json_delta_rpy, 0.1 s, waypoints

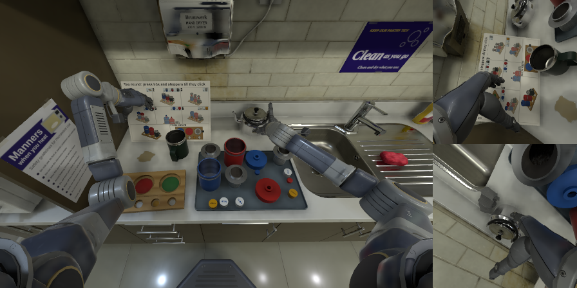R 706 -231 169, 99 2 11, 11 0 -99, 96, tips 15 -16 121, 25 135 106, 4 136 115, -16 131 110, -36 119 90. L 643 319 229, 32 29 -90, -68 74 0, 96, tips 15 12 123, 21 -106 124, 4 -106 125, -13 -107 122, -28 -104 102. Base. Head 0 49. Camera 113 0 650, 66 0 -75, 0 -100 0

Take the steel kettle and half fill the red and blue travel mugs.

{"right": {"position": {"x": 14.0, "y": 0.0, "z": -8.0}, "rotation": {"roll": 0.0, "pitch": -0.2, "yaw": 0.0}, "thumb": {"thumb_x": 0.0, "thumb_y": 0.2, "thumb_z": 0.1}, "middle": {"middle_x": 0.1, "middle_y": 0.1, "middle_z": 0.0}, "ring": {"ring_x": -0.3, "ring_y": 0.0, "ring_z": 0.4}, "little": {"little_x": 0.5, "little_y": 0.9, "little_z": -1.0}}, "left": {"position": {"x": 0.7, "y": 0.0, "z": -0.3}, "rotation": {"roll": -0.6, "pitch": -0.6, "yaw": -0.2}}, "base": {"forward": 0.5, "left": 0.3, "turn_left": 0.0}, "head": {"pan": 0.0, "tilt": -0.3}}
